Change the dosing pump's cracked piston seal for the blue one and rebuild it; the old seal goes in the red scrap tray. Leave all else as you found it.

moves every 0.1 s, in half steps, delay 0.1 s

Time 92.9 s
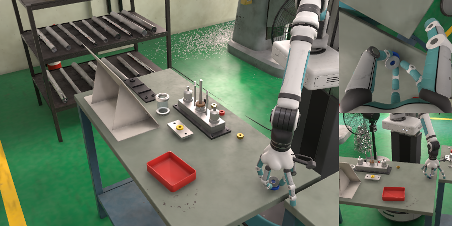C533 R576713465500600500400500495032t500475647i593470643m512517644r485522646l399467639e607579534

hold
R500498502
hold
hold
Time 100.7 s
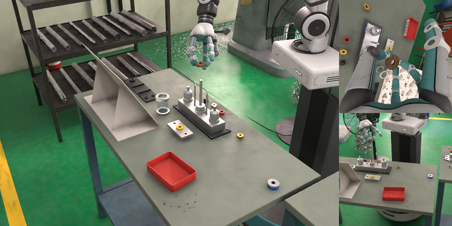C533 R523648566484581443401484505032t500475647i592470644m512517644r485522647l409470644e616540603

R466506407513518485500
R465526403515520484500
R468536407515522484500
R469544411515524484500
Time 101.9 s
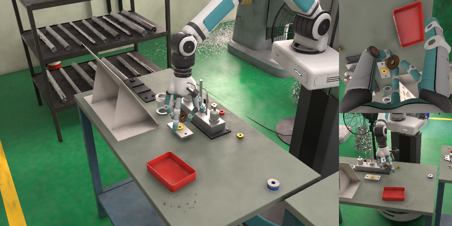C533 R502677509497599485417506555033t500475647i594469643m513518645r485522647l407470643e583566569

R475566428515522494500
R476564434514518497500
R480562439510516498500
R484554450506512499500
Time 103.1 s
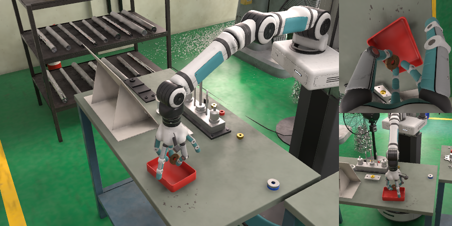C533 R494701486500600500430500572033t500475647i594469643m513518645r485522647l407470643e570609548

R500542502
R502538501
R503532503
R503526503
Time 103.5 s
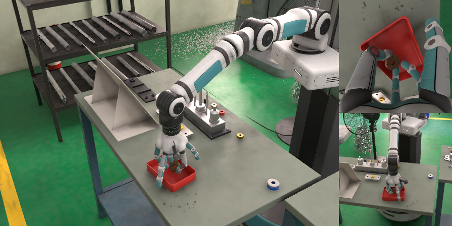C533 R494710485500600500430500572033t500475647i594469643m513518645r485522647l407470643e570615547

R503518503
hold
hold
hold
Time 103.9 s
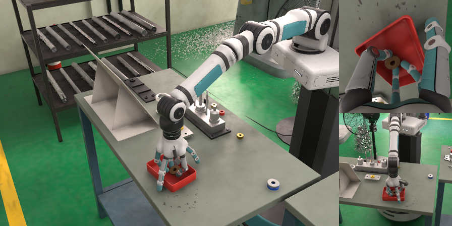C533 R494713486500600500430500572033t500475647i594469643m513518645r485522647l407470643e569618547

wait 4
Rt500503499r502495498
Rt500501500r501498500
Rt500499500r500501500
Rm501501500
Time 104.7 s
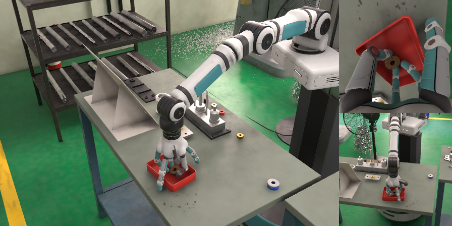C533 R494713486500600500430500572034t500474647i594469643m513518645r485522648l407470643e569618547

Rt500499499r499501499
Rm501502500r499501500
Rt500497500m502503500r497503500
R501492504t500495500i507498496m504506501r496504500l493498496
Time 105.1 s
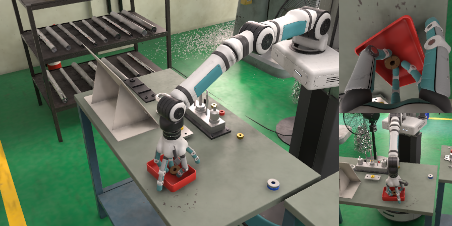C533 R494713486500600500430500572037t500473646i594469643m514519644r484524647l407470643e569618547

R503470503i512496492m504506501r495504499l487496492
R503444503i512496491m504505502r498502500l487496491
R503434503i510497492r499500500l488496491
R503444503i509497493l491497493
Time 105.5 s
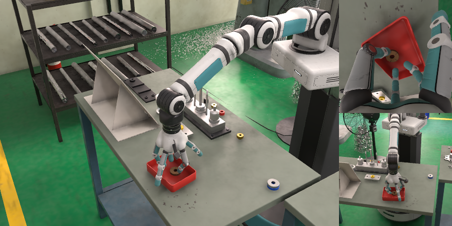C533 R494706486500600500430500572048t500468646i604466636m518525646r480527647l395466636e570613547

R503466503m501501500
Ri505499496l497499497
hold
Ri501500499l498499497
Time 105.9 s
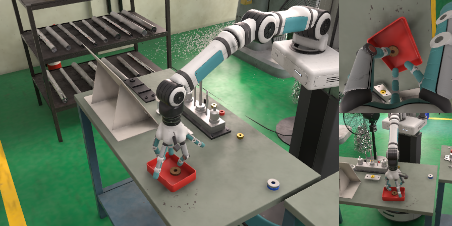C533 R494700486500600500430500572049t500468646i612464630m519526646r480527647l389464631e570609548

Rl496499496
Rt500491503m505507503r496506502l496499496
Rt500473506m516522506r485521505
Rt500455503m525534503r475535503
Rt500456498m527537498r471539498
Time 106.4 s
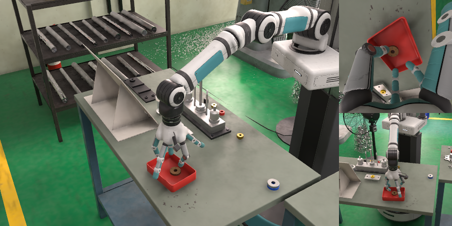C533 R494700486500600500430500572065t500458650i613464629m524533649r476532649l390464632e570609548

Rt500466495m521529495r479529495
Rt500482495
hold
Rt500498499
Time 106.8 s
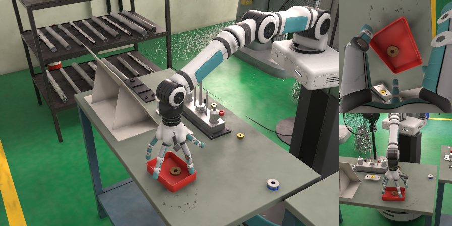C533 R494700486500600500430500572158t500411648i613464629m551570648r449570648l390464632e570609548

hold
R505496503t500506500m499499499r501499499l497499497
R515486501500498500500t500511500m497496499r503496499
R530476495500492500500t500512500m495494500r505494500
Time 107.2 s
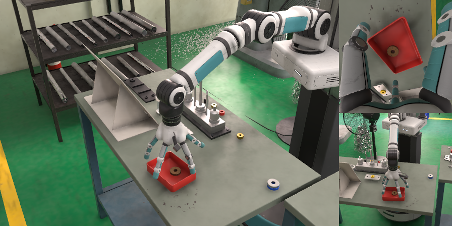C533 R494700486500600500430500572158t500411647i613464629m553572647r448572647l390464632e570608548

R549472491500486500500t500510500m494492500r505493500
R567474488500480500500t500507500m494492500r506492500
R577478486500476500500t500506500m494491500r506491500
R577482486500472500500t500504500m494491500r507491500
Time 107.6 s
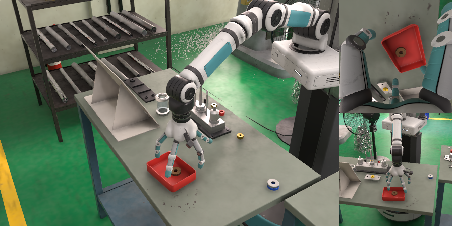C533 R504695483500600500423500564139t500425647i613464629m546563647r454564647l390464631e576596547

R579484486500468500500t500505500m493491500r507491500
R579486486500466498500t500505500m493491500r507491500
R579490486500464498500t500506500m493491500r507491500
R579492486500462500500t500507500m493491500r507490500
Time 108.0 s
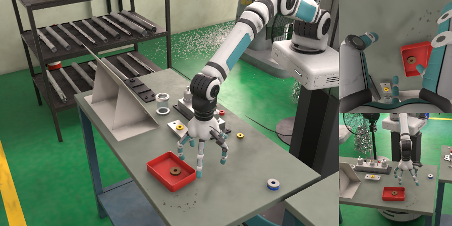C533 R521692480500600500411500545117t500431647i613464629m538553647r462553647l389464631e584584546

R579494486500460500500t500508500m493490500r507490500l498499498
R579496486500458500500t500508500m493490500r507490500
R579500486500458498500t500508500m493490499r507490499
R578502484500460498500t500508500m493490495r507490495
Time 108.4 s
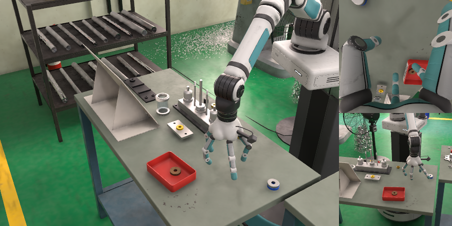C533 R538692476499600500401499515093t500439647i613464629m530542647r470542647l389464631e593576545

R578506484500462500500t500509500m493490491r507490491
R579510486500462500500t500510500m494491489r506491489
R579512486500462500500t500511497m497496494r503496494
R575518487500464500500t500511493m497497494r502497494
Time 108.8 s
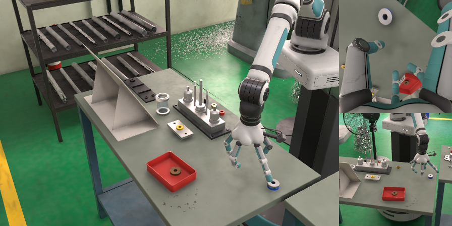C533 R555694472500600500401500485066t500450647i613464629m522530639r479530639l389464631e600572543

R573528487500468498500t500512490
R567538486500472498500t500510490m499498497r501498497
R555548489500476500500t500505494
R544554494500480500500t500503496
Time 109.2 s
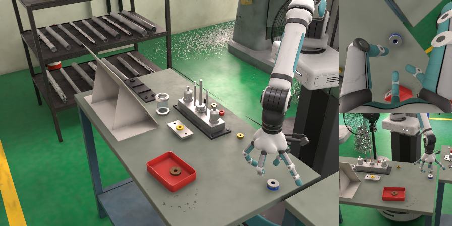C533 R570700468500600500408500461051t500465637i613464629m519526633r481526633l389464631e606572539

R526546498500486500500t500501499m499499499r501499499
R511534502500492500500t500501502i497501503m498498499r502498499l500500499
R504518501t500501500i500499500m499500500r501500500l498499498
Rt500500499m500501500r500501500l497499497
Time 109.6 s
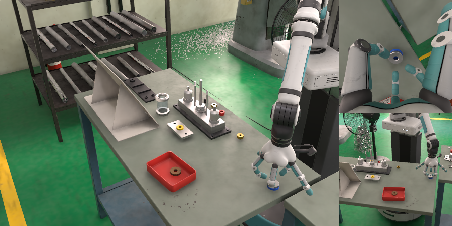C533 R576710467500600500413500451048t500467634i613464629m518525632r481525632l389464631e607577535

Ri501499499l497499497
hold
R500500502500498500500t500500499l498499498
R499514502l497499497
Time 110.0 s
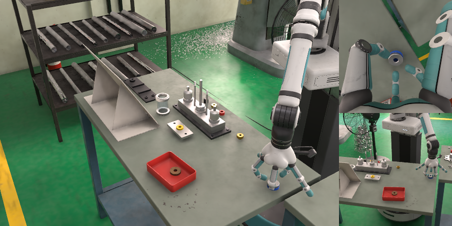C533 R577711467500600500413500450048t500467633i613463629m518526632r481526632l389464631e607578535

R499528502l497499497
R500532502l499500499
R500526502l499500499
R503516503
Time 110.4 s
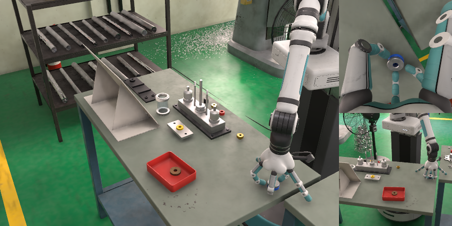C533 R576717467500600501414500450048t500468633i613463629m518526632r481526632l389464630e606581533

Rl498499498
Rt500500501m501500501
Rr500500501
Rt500501501m500498501r501498501l499500499
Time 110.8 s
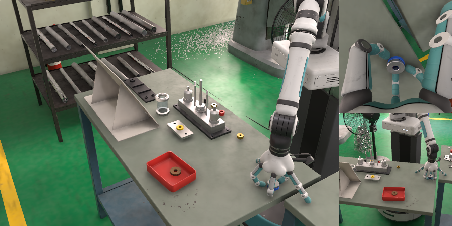C533 R576719467500600500414500450048t500468632i613463629m518526632r481526632l387463629e606582532

Rt500504500m498496500r503496500
Rt500508500
Rt500509500m497496500r503496500
R500500502m497497500r502496500
Rt500500501m499499500r502496500
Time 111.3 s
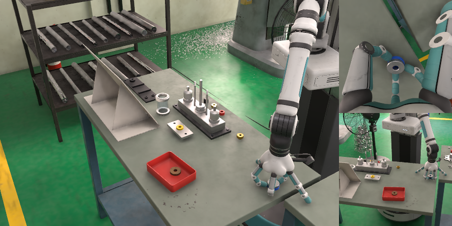C533 R576719467500600500414500450037t500475632i613463629m516522632r484523632l389464631e606582532

Rt500501499m499499499r501499499
Rt500503497i497501503m498498498r502498498l501500501
Rt500505497i493503506m498497498r502498498l505502504
Ri493503506l507502506
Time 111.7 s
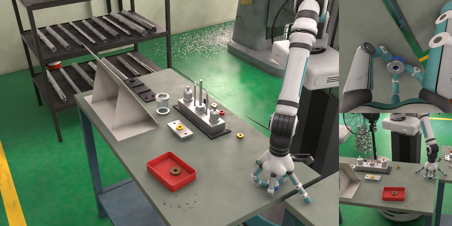C533 R576719467500600500414500450035t500476632i612463630m516522632r485521632l389464631e606583532

Ri494502505l507502506
Ri494502505r502497498l506502505
Rl507502505
Ri494502505l507502506
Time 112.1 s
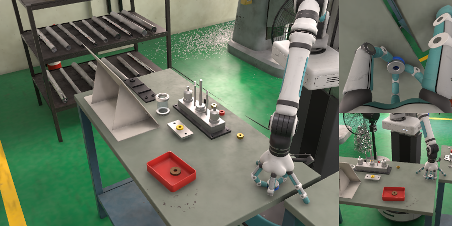C533 R576719467500600501414500450035t500477632i608465633m516522632r485521632l393465634e606583532

hold
hold
R501474506t500503498i493502506
R503446514r502498499
R502426536l506502504
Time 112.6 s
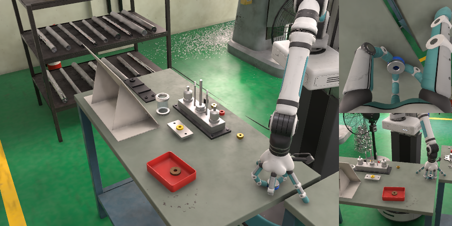C533 R576717467500600501414501450035t500477632i605466636m516522632r485521632l397466637e606581533

R502422561t500502499l503501502
R500426578t500503499
R495436585l502501501
R490444591i502499498
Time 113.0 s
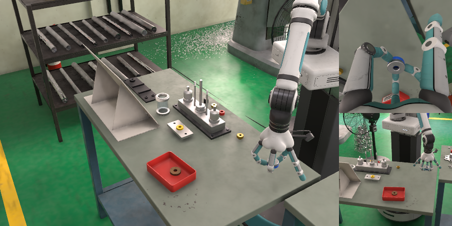C533 R576701479500600500414500450035t500476632i599468641m516522632r485522632l402468641e609566544

R487448593t500503498
R483452594i503499498l502500501
R479454595
R475458594
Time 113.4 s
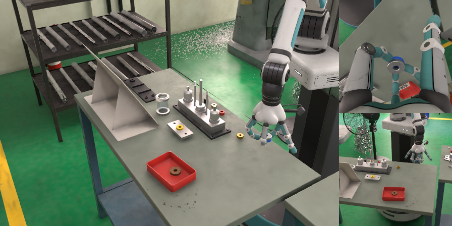C533 R574690499500600500414500450035t500476632i597468642m516522632r485522632l404469642e611553559

R471460595
R467464594
R462466593
R458466592
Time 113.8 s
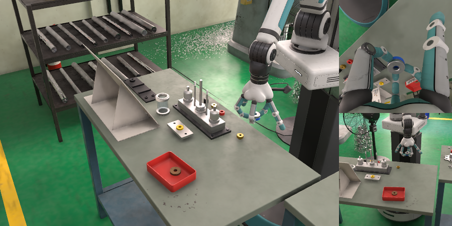C533 R567682519500600500414500450035t500477632i601467639m516522632r485522632l405469642e614546574

R453468591
R449470588
R444472587
R442474585
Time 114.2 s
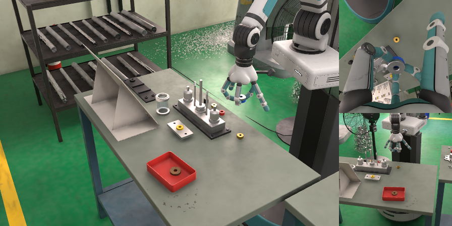C533 R557675539500600500414500450035t500477632i601467639m516522632r485522632l405469642e615542585

R437476582
R432478579
R428482576
R425486573
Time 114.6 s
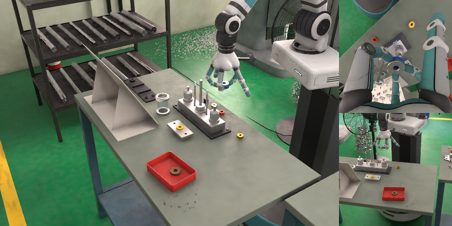C533 R543670556500600500414500450035t500477632i601467639m516522632r485522632l405469642e614542591

R423490567
R436498552
R454506533
R477504518
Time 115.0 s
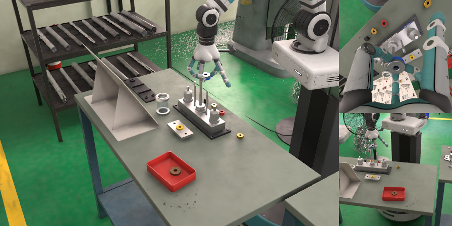C533 R528668570500600500414500450035t500477632i601467639m516522632r485522632l405469642e606544593

R496500507
hold
hold
hold
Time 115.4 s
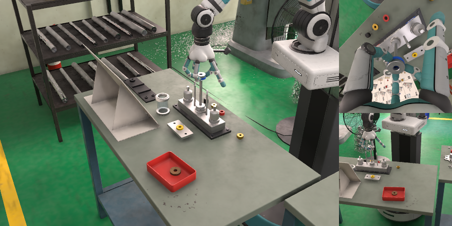C533 R525669572500600500414500450035t500477632i601467639m516522632r485522632l405469642e603545593

hold
R500498500
hold
R500498502
hold
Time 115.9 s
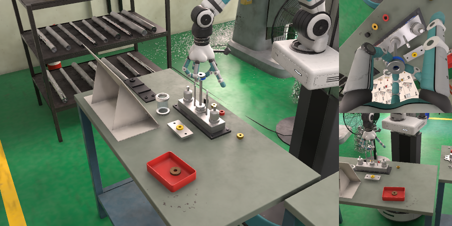C533 R524669572500600500414500450035t500477632i601467639m516522632r485522632l405469642e603545593

hold
R503506503t500504497l502501501
R503514505i499501500r503497498
R503518505i499501501l503501501
R503518503l503501501
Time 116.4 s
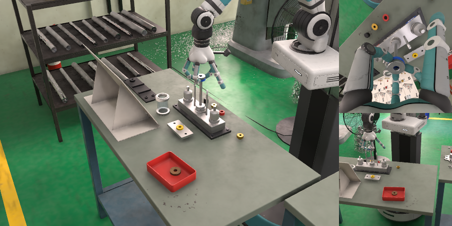C533 R525672572500600500414500450035t500477632i600467640m516522632r485522632l406469643e602545593

R502518501i496501502l503501501
R502522501i498500501l503501501
R502536501
R500550502i497501501
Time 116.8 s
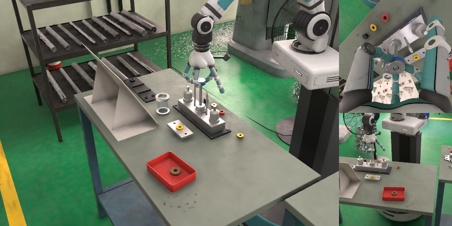C533 R525677572500600500414500450035t500477632i598468641m516522632r485522632l410471644e600547592

R500558502
R503556503
R503544503t500503498i495502502
R500528502i495502503
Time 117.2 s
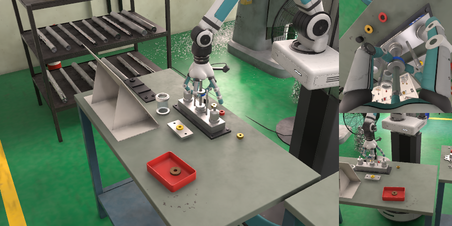C533 R525689572500600500414500450035t500477632i594469643m516522632r485522632l411471645e592551590

R500512502
R502502501
hold
Rt500502499r501499499l499500500
Ri501499499m498498499l498500500
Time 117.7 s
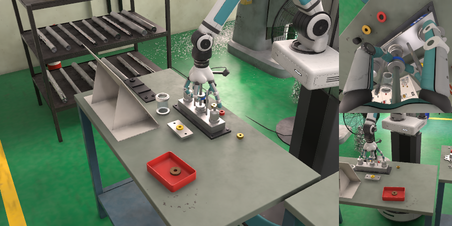C533 R525692572500600500414500450035t500477632i590471645m516522632r485521632l411471645e590553589

Rt500495505i505498497m502504505r497505505l495499498
Rt500475515i512496493m514520515r485521515l489496494
Rt500460518i516495490m524533517r474535517l485495491
Rt500447511i516495489m531542510r467544510l485495490
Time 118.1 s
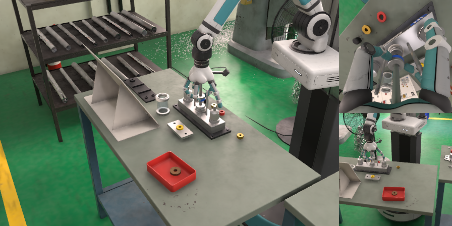C533 R525692572500600500414500450047t500470638i594469643m519526638r482527638l406470643e590553589

Rt500459501i512496491m523531501r476531501l489496491
Ri509497493r487517497
Rt500487497m507511497r494508497l496499497
hold
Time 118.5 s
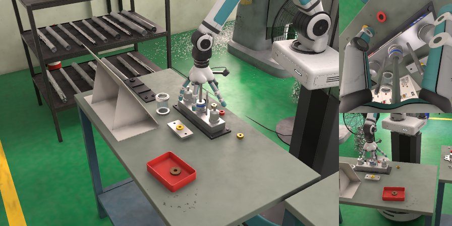C533 R525692572500600500414500450150t500417648i611464631m548566648r451568648l393465634e590553589

R501494504t500502499m500500499r500500499l494498495
R501474504t500511500m496494500r503496500
R502450501t500514500m494491500r505493500
R502426501t500511500m494491500r506492500
